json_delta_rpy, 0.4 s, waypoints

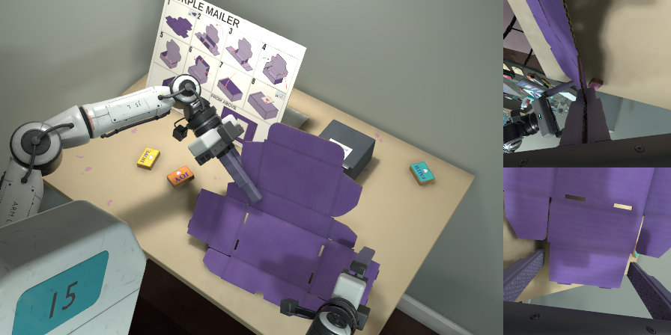R 522 -225 65, 76 8 -65, 64 7 76, 128. L 555 33 141, -16 -77 -62, 93 9 -35, 2. Base. Camera -15 -336 1087, 52 34 -78, 54 -84 -1

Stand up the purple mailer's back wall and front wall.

{"right": {"position": {"x": -11.5, "y": -4.5, "z": 16.3}, "rotation": {"roll": 0.2, "pitch": -3.7, "yaw": 0.0}}, "left": {"position": {"x": -11.1, "y": -0.8, "z": 15.3}, "rotation": {"roll": 0.9, "pitch": -2.4, "yaw": 0.0}, "grip": 0.00}}
